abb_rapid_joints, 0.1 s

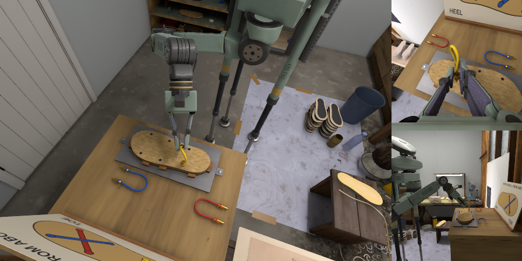R joints 77 78 -64 131 -94 76 19, 689 -7 933, 54 40 -74, 56 -83 -4, 10. Torso joints 586. Camera 935 167 1438, -50 -27 -82, -54 84 5
MoveAbsJ [77.1,78.4,-64.4,131.0,-93.7,75.9,19.0], vmax, fine, tool0;
g_MoveTo 10.5;
Set_torso [586.4];

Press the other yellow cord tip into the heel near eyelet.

MoveAbsJ [80.4,72.6,-65.5,135.5,-96.2,71.3,13.2], vmax, fine, tool0;
g_MoveTo 0.0;
